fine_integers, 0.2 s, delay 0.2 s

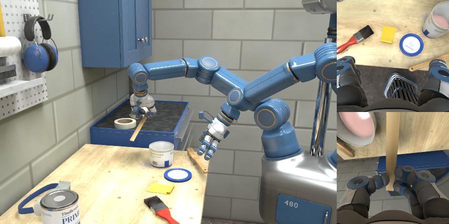R 180 -704 214, -39 -15 -91, 23 -97 6, 6, tips 0 -18 108, 16 12 111, -15 11 111. L 292 -352 173, 28 -50 -82, -88 -48 0, 115, tips 0 79 111, 15 -78 113, -15 -78 113. Camera 1312 128 616, -82 -51 -27, -53 85 0
18029,-70387,21398,29476,3278,-6243,639,0,-1756,10847,1555,1164,11063,-1532,1121,11112,29196,-35209,17285,23579,-13911,7436,11460,0,7906,11075,1529,-7807,11312,-1526,-7808,11303

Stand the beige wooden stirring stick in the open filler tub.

14807,-67387,23138,27656,5407,-9483,0,0,-1405,10635,1559,980,10956,-1527,747,10835,29191,-35170,17322,23574,-13905,7441,11403,0,7965,11021,1546,-7845,11274,-1527,-7821,11293
